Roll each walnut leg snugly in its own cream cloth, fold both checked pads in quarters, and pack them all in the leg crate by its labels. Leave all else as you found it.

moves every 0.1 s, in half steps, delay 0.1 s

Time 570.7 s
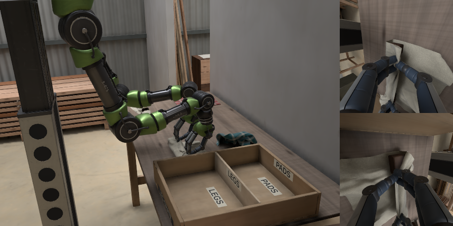C521 R515659547450585484419448475000t500495646i512503647m488506647e452612513 L504660586450585484581553526000t500507646i512495647m488495647e432609602

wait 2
R500498500499500502500t500507496i500495497m500495497 L500500500t500493497i500505498m500505498
Rt500499498i500502498m500501498 Lt500500498i500498499m500499499
R504498502t500489499i500512499m500510499 L504500502t500509500i500490500m500490500
R505498504t500484500i500516500m500513500 L506500500t500514500i500486500m500486500
R507498505i500514501m500512501 L508500501m500487500
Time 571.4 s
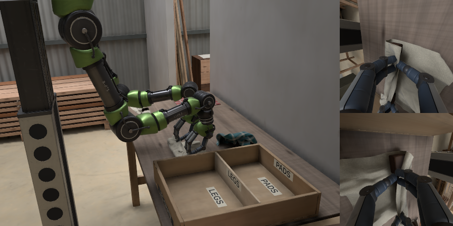C521 R516659548449585484419447475003t500490645i512509646m488510646e453611513 L504660586450585484581553526005t500511645i512490646m488490647e432609602

R507498503 L509500499
R507496503 L508498501m500497500
R509494504 L510494502
R509490504501500498500 L508488501
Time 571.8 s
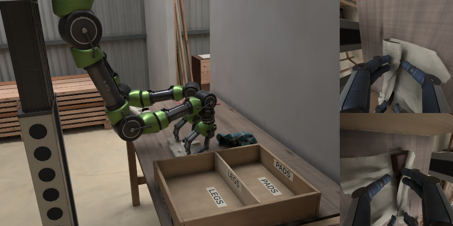C521 R517659548449585484419447475023t500479645i512519647m488520647e454611514 L506660586450585484581553526024t500521646i512481647m488480646e434609601

R506486502502500494500 L506484502502500496500
R502480501503500488500 L501480503504500491500
R498478499505500483500 L497476501505500483500
R494476498506500481500 L496474500506500479500
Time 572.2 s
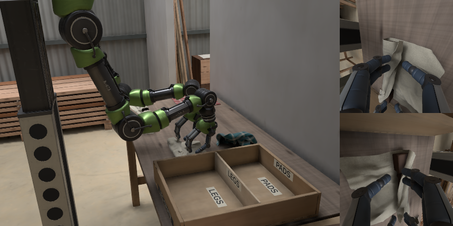C521 R519657549452587485417450474023t500479645i512520647m488520647e454611514 L507657586452587485582550526024t500521646i512480647m488480647e434608601

R493476497506500479500 L494472500506500479500
R494478498505500483500 L493476501504500484500
R496482500505500487500 L495482502505500489500
R497488501 L496490500
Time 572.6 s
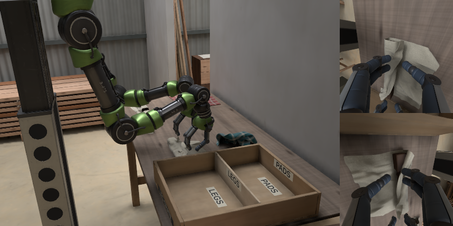C521 R518653548462592488412461473023t500479645i512520647m488520647e449613511 L507653586462592488587540528024t500521646i512480647m488480647e429610601

L498494499502500496500
hold
hold
hold
R497496497500500496500t500492500i500508500m500508500 L497498501501500498500t500508500i500492500m500492500
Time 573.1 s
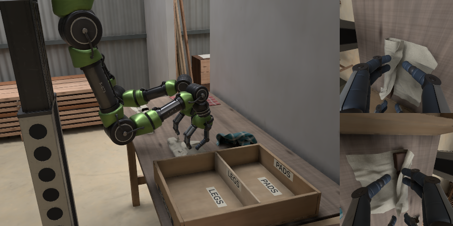C521 R518652549464593489411463472023t500479645i512520647m488520647e448613511 L507652586464593489588538528024t500521646i512480647m488480647e427611601

R494494493501502492500t500483500i500517500m500517500 L497498501502500496500
R491490490504502484500t500482500i500518500m500518500 L497498503503500493500i500493500
R490486487506502479500 L495496502504500491500
R485484483508502471500 L495496502503500486500
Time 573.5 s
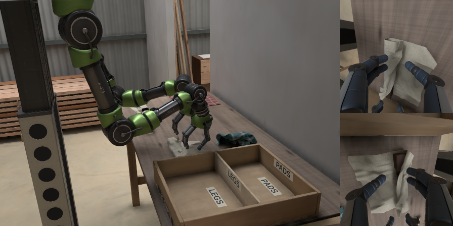C521 R518652548468594490410466473051t500465646i512533647m488533647e445614510 L507652587466593489589536529038t500528646i512473647m488473647e427611601

R482482480510502465500 L495494502505500483500
R479484478511502461500 L495496502506500481500
R476486479512502460500 L492496503506500481500
R476490479511502457500 L493496501506500481500
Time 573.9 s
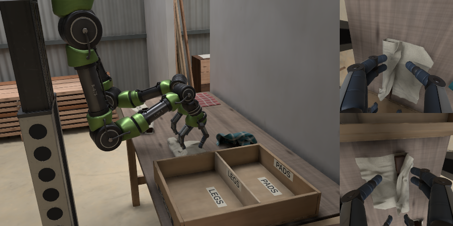C521 R516649545486599496405485472062t500460645i512539647m488539647e434616504 L507652587474596492592527529040t500529646i512472647m488472647e422613602

R473494481511504457500 L491496501506500481500
R471498482512502460500 L489498500507500477500
R468502483511502463500 L487498499509500473500
R464506483510500465500 L483500500511500468500
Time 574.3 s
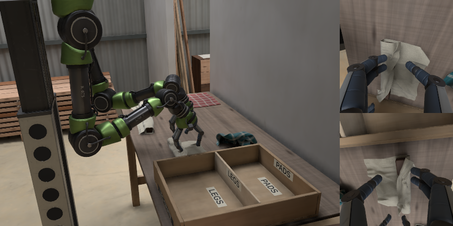C521 R513648542510599503404510474062t500460645i512539647m488539647e417615495 L506652587486599495594515530040t500529646i512472647m488472647e415614602

R459510483509500467500 L477500497512500466500
R457516483509500467500 L473500498512500466500
R458520485509500467500 L471500497510500465500
R468524489508500469500 L474500496510500465500
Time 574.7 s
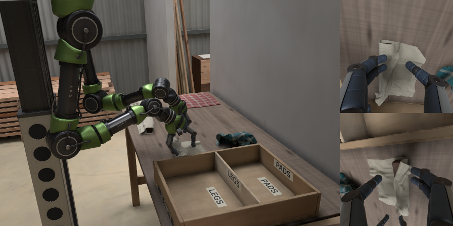C521 R507650539529595508408530475062t500460645i512539647m488539647e402612484 L503652587504600502595495531040t500529646i512472647m488472647e403616605

R476526495508500471500 L477502497509500467500
R486530498505500476500 L482508497509500473500
R491532501505498483500 L486516498506502479500
R496534500503498488500 L487520499504500484500
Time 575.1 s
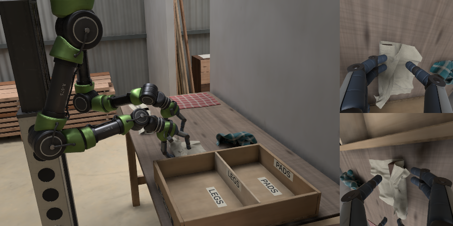C521 R503654537545589512414546478062t500460645i512539647m488539647e394607476 L500652587523597507592476530040t500529646i512472647m488472647e392616609

R497530501504498491500 L490522498505500487500
R498526499 L494518500504500491500
R498520499502500496500 L496514500503500493500
L496508500
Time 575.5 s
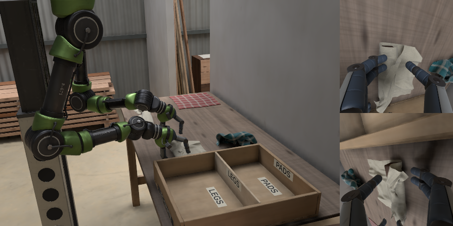C521 R503659538550585514418552477062t500460645i512539647m488539647e393606474 L498655587531595510590468529040t500529646i512472647m488472647e387615611

hold
hold
hold
R500502500
R502502501 L500500500
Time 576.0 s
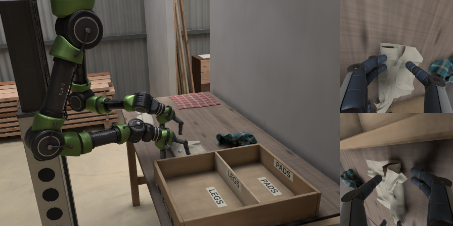C521 R503661537551585514418553478062t500460645i512539647m488539647e393606474 L498656587532594511589466529040t500529646i512472647m488472647e386615612

R504504502
R506506502 L500502500
R507506503
R511506505 L502502501
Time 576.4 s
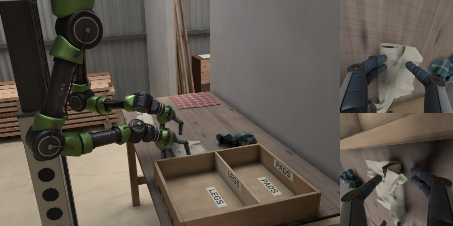C521 R504661538551585514418553478062t500460645i512539647m488539647e394606475 L498657587532594511590466529040t500529646i512472647m488472647e386615612

R515502506
R520500508 L503500503
R523498507 L503500503
R526496506 L506502502
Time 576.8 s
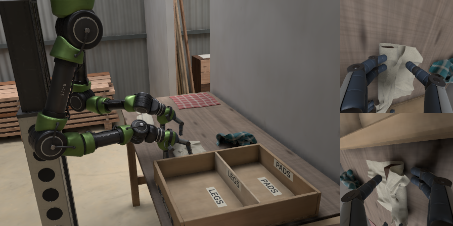C521 R506662539551585514418553478062t500460645i512539647m488539647e395608477 L499657587532594511590466529040t500529646i512472647m488472647e386615611

R524492504499500502500 L508502501498500504500
R521486502498500506500 L510502502498500506500
R516478502497500507500 L514502503497500507500
R514474502498500510500 L514502503496500509500
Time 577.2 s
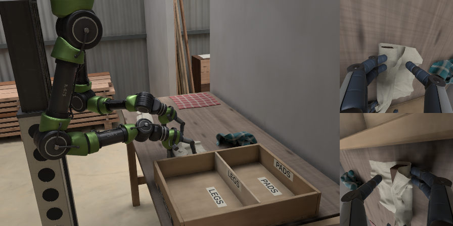C521 R510661539550586514417551478062t500460645i512539647m488539647e397609480 L500657587531595510590468529040t500529646i512472647m488472647e388615611

R514474503497500512500 L516502502495500511500
R514478503497500514500 L517504500495502513500
R517482505495500517500 L517504500497502514500
R523490507494500521500 L517504500497500514500
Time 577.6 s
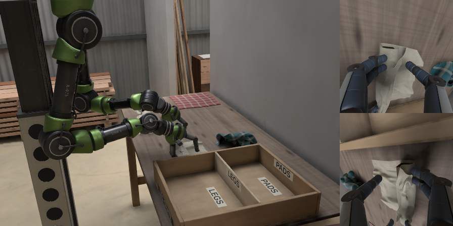C521 R513657540544589512414546477062t500460645i512539647m488539647e400611483 L503658587525597508592474529040t500529646i512473646m488472647e392616608

R529492509493500523500 L518504499497500514500i500499500
R532496511495500524500 L518506499495500513500
R535500510495500524500 L519506497495500513500
R534504512495500524500 L517508494495500513500
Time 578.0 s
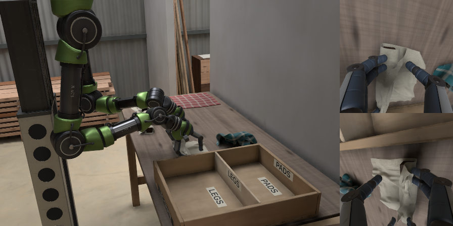C521 R517656541533594509409534476062t500460645i512539647m488539647e408614489 L505658587517598506594482530040t500529646i512472646m488472647e398616606

R532506511494500521500 L519508490495500513500
R532506511494500521500 L520510489495500513500i500498501
R530508512494500519500 L521512485495500513500i500498502
R528510511495500517500 L520514482497500514500
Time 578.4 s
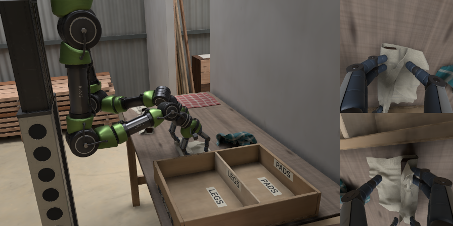C521 R523657543520598505406521475062t500460645i512539647m488539647e418616496 L509659586509600503595491530040t500529646i512473645m488472647e405616604

R526512511496500516500 L520516478497500512500i500498502
R525514512497500514500 L522520477495498511500
R525516512497500512500 L522522477
R525518512i500498500 L522522479496498505500i500499503
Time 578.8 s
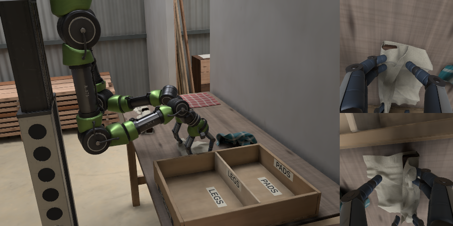C521 R527658544510599503404511474063t500460645i512540646m488540647e428616500 L512660583500600501595499530040t500529646i512471646m488472647e413614602

R525522512500500504500m500499500 L521524480497500503500i500501503
R521524511 L520522482497500503500
R518524509500500500500i500495501 L517516485i500502501
R514526508501500498500i500493502m500498500 L514508486499500502500i500502499
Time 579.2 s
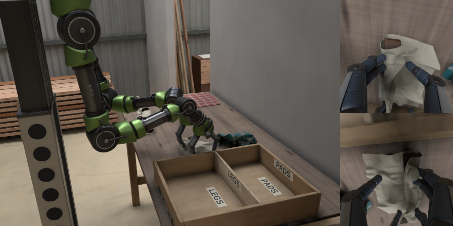C521 R531659546505600501404505474065t500460645i512544645m488540647e434616504 L515663580496600499595504530042t500529646i512470648m488471646e418613600

R509526504i500491502 L511504489m500502500
R507526503i500489503m500496500 L507502492499500502500i500501498
Ri500488503 Li500500499
R504526502502502494500i500486503m500495500
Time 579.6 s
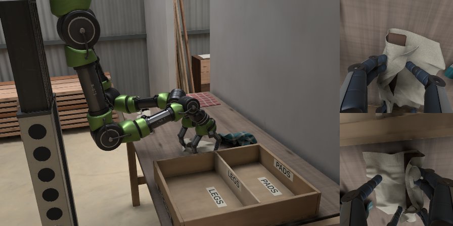C521 R533660547503600500404503473067t500460645i512546645m488541646e437615505 L517664578495600499595505530040t500529646i512472647m488472647e421613599

Ri500484502
Ri500482502
R500526500505500493500i500480502
Ri500479502
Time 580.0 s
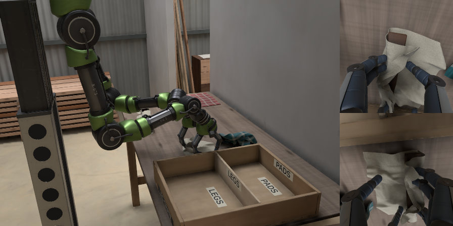C521 R533660547502600499404502474065t500460645i512547646m488538646e438615506 L517664578495600498595505530040t500529646i512472647m488472647e421613599

R500526500i500478502
Ri500477501m500501500
Ri500476501m500502500
Ri500475500 L504502500m500499500
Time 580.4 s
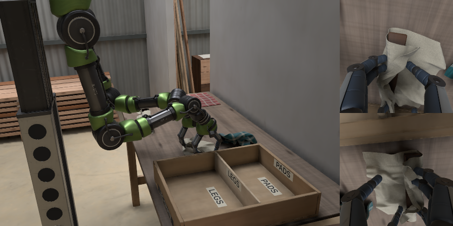C521 R533659547501600500404501474064t500460645i512544646m488537646e439615506 L517664578495600498595505530040t500529646i512472647m488473647e421613599

Ri500476500 L506504500m500499500
hold
hold
Ri500490502
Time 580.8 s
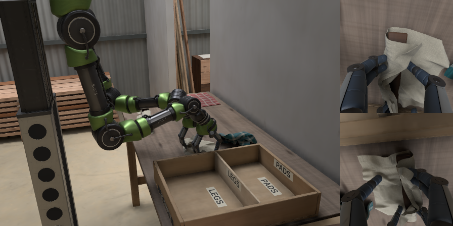C521 R533660547502600500404502474056t500460645i512528645m488538646e438615506 L517664578495600498595505530040t500529646i512472647m488472647e422613599

Ri500497503
Ri500503504
Ri500508505
Ri500511505
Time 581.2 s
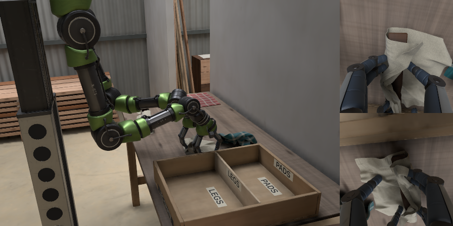C521 R533660548504600501404504474053t500460645i512522644m488539646e438615505 L518664578495600498595505530040t500529646i512472647m488472647e422613599

Ri500515505
Ri500518505
Rt500502500i500510505m500498500 Lt500501500i500499500m500499500
Rt500505500i500504503m500495500 L501498498t500503500i500497500m500497500
R493522497 L501496498
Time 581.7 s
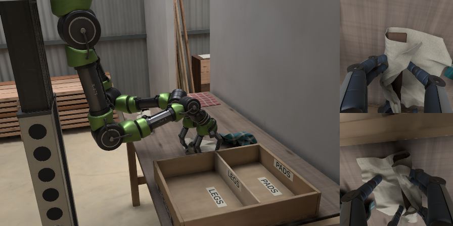C521 R534660548504600501404504474055t500460645i512525644m488538646e438615505 L518664578495600498595505530040t500529646i512472647m488472647e422613599

R493518497t500505500m500495500 L503490499
R494512498502500501500t500505500i500505503m500495500 L502486501501500498500
R496508498t500505500i500505503m500495500 L504482502
R496506498t500505500m500495500 L502480501
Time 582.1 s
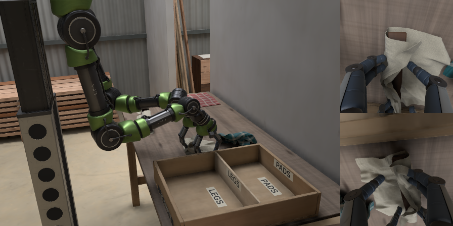C521 R533660548504600501404504474045t500466645i512523644m488533647e437615505 L518663578495600498595505530045t500532646i512469647m488469647e422613599

R494502498t500505500m500495500 L502476501501500498500
R495502496t500505500m500495500 L501476503
R495500496500500500500t500505500m500495500 L502476505501500498500
R496500494t500505500m500495500 L503478510502500496500
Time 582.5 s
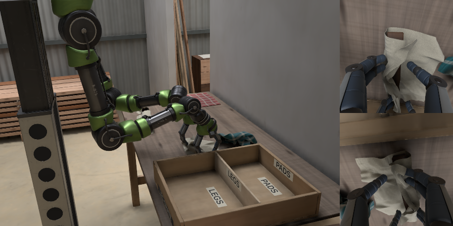C521 R534660548503600501404503474036t500472645i512524645m488527647e437615505 L519660578496600499595504530046t500532646i512469647m488469647e422613599

R498498495t500505500m500495500 L501478513
R499498493t500505500m500495500 L501480518502498496500
R498498495t500505500m500495500 L502482522502498496500
R498498495t500505500m500494500 L501486524502498496500
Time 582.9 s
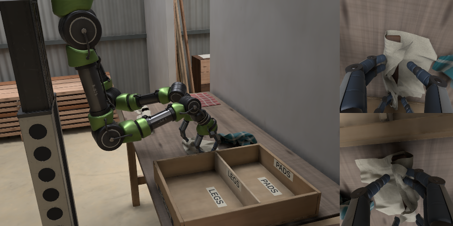C521 R533659547503600501404503474029t500478645i512526646m488523647e437615505 L519656580498600499595502531046t500532646i512469647m488469647e422613599

Rt500505500m500494500 L500490526502500496500
Rt500505500m500494499 L499496528502500496500
Rt500505500m500494499 L499502530502500496500
Rt500505500m500494500 L501504530502500496500
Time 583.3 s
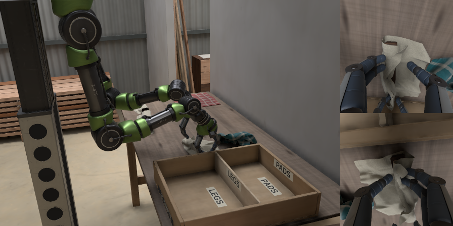C521 R533659546503600501404503474021t500484645i512527646m488517647e437615505 L520654584500600500595500531046t500532646i512469647m488469647e421613600

Rt500505500m500495500 L499506528502500496500
Rt500505500m500495500 L499510523502500496500
Rt500505500m500495500 L500512517502500496500
Rt500505500m500495500 L500516511502500496500
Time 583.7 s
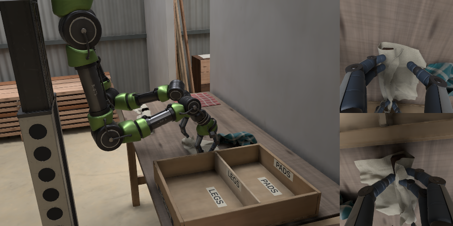C521 R533659546503600501404503474012t500490646i512528646m488511647e437615505 L520655589502600501595498531046t500532646i512469647m488469647e419613601

Rt500505500m500494500 L500518506502500496500
Rt500505500m500494500 L498518504
Rt500504500m500493499 L497516501
Rt500502499i500499500m500496498 L497512501501500498500
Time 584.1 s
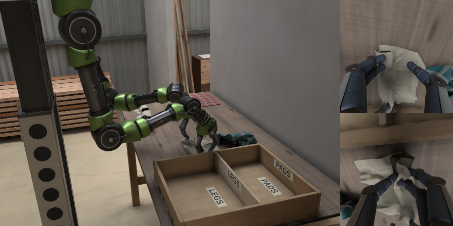C521 R533659546503600501404503474005t500495646i512528646m488507648e437615505 L520658590504600502595496531046t500532646i512469647m488469647e418614602

Rt500506497i500496499m500493497 L497508501
Rt500509496i500493499m500491496
hold
hold
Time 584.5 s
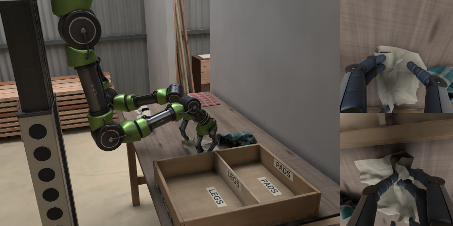C521 R533659546503600501404503474002t500496646i512524646m488507648e437615505 L520659590504600502595495531046t500532646i512469646m488469646e417614602

hold
R500498500499500502500
R503496499498500504500
R507492499499500508500
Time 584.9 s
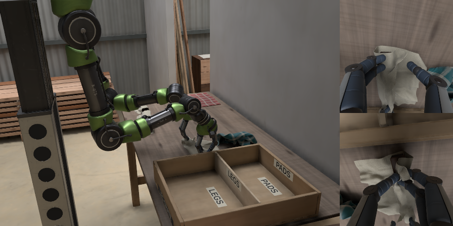C521 R533659546502600501404503474000t500497646i512521646m488507648e437615505 L520659590504600502595496531046t500532646i512469646m488469646e417614602

R510490497497500512500
R513494499495500517500
R517496500494500519500
R520500504494500521500
